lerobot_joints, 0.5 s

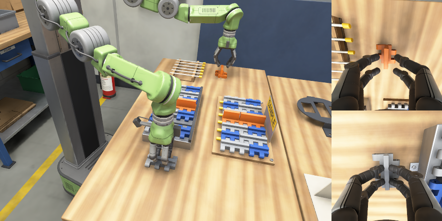R joints 12 35 20 33 146 107 31, 633 -312 879, 0 -1 -100, -23 97 -1, 7, tips 19 -12 145, 18 11 145, -18 12 145, -18 -11 145. L joints 22 36 27 31 142 115 -44, 612 408 924, -1 0 -100, 96 28 -1, 32, tips 19 24 147, 18 -24 146, -18 -23 146, -18 24 146. Torso joints 792. Base. Camera 877 -775 1434, -37 73 -58, 88 47 3
{"right_j1.pos": 11.7, "right_j2.pos": 35.3, "right_j3.pos": 20.1, "right_j4.pos": 33.3, "right_j5.pos": 145.7, "right_j6.pos": 107.2, "right_j7.pos": 30.7, "right_grip.pos": 6, "right_thumb_x.pos": 18.6, "right_thumb_y.pos": -11.9, "right_thumb_z.pos": 145.3, "right_index_x.pos": 18.4, "right_index_y.pos": 11.4, "right_index_z.pos": 145.1, "right_middle_x.pos": -18.4, "right_middle_y.pos": 11.8, "right_middle_z.pos": 145.2, "right_ring_x.pos": -18.4, "right_ring_y.pos": -11.4, "right_ring_z.pos": 145.4, "left_j1.pos": 21.7, "left_j2.pos": 35.5, "left_j3.pos": 27.0, "left_j4.pos": 30.9, "left_j5.pos": 142.1, "left_j6.pos": 114.6, "left_j7.pos": -43.5, "left_grip.pos": 25, "left_thumb_x.pos": 18.5, "left_thumb_y.pos": 24.0, "left_thumb_z.pos": 146.6, "left_index_x.pos": 18.4, "left_index_y.pos": -23.9, "left_index_z.pos": 146.4, "left_middle_x.pos": -18.4, "left_middle_y.pos": -23.4, "left_middle_z.pos": 146.1, "left_ring_x.pos": -18.4, "left_ring_y.pos": 23.6, "left_ring_z.pos": 146.1, "t1.pos": 792.0, "forward.pos": 0.0, "left.pos": 0.0, "turn_left.pos": 0.0}

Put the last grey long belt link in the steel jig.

{"right_j1.pos": 11.6, "right_j2.pos": 31.8, "right_j3.pos": 27.1, "right_j4.pos": 35.7, "right_j5.pos": 141.5, "right_j6.pos": 115.4, "right_j7.pos": 26.5, "right_grip.pos": 0, "right_thumb_x.pos": 18.4, "right_thumb_y.pos": -4.0, "right_thumb_z.pos": 142.1, "right_index_x.pos": 18.4, "right_index_y.pos": -0.7, "right_index_z.pos": 139.1, "right_middle_x.pos": -18.4, "right_middle_y.pos": -1.8, "right_middle_z.pos": 139.9, "right_ring_x.pos": -18.4, "right_ring_y.pos": 1.9, "right_ring_z.pos": 140.1, "left_j1.pos": 21.7, "left_j2.pos": 35.3, "left_j3.pos": 27.2, "left_j4.pos": 31.0, "left_j5.pos": 142.1, "left_j6.pos": 114.7, "left_j7.pos": -43.7, "left_grip.pos": 25, "left_thumb_x.pos": 18.5, "left_thumb_y.pos": 23.3, "left_thumb_z.pos": 146.8, "left_index_x.pos": 18.4, "left_index_y.pos": -23.8, "left_index_z.pos": 146.5, "left_middle_x.pos": -18.4, "left_middle_y.pos": -22.7, "left_middle_z.pos": 146.1, "left_ring_x.pos": -18.4, "left_ring_y.pos": 23.7, "left_ring_z.pos": 146.1, "t1.pos": 792.1, "forward.pos": 0.1, "left.pos": 0.0, "turn_left.pos": 0.0}
